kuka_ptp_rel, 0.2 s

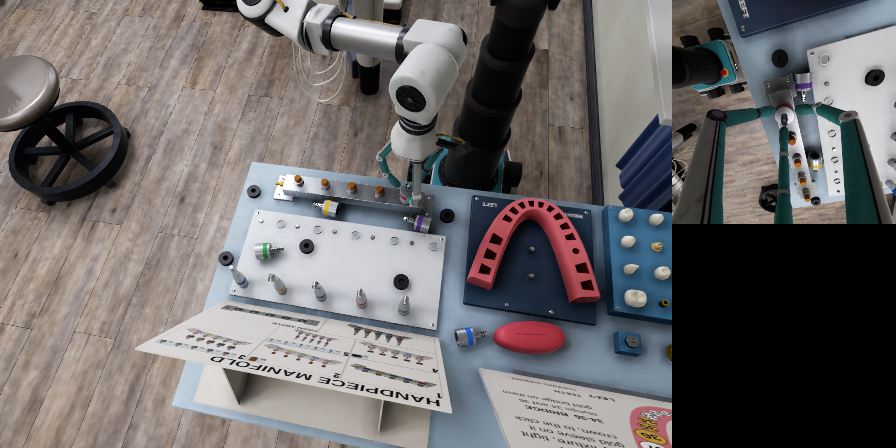R joints 39 47 -61 130 58 -101 113, 418 -170 66, 0 0 -100, 74 -68 0, 34, tips 0 -21 199, 21 13 200, -21 12 199. Torso joints 491. Base. Camera 905 -146 868, -42 -17 -89, -22 97 -8

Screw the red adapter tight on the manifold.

PTP_REL {A1 2.43, A2 1.23, A3 -2.91, A4 0.33, A5 0.90, A6 1.88, A7 -22.07}
GRIP(34.5)
SET_thumb({thumb_x 0.0, thumb_y -0.9, thumb_z 0.0})
SET_index({index_x 0.0, index_y -0.9, index_z 0.1})
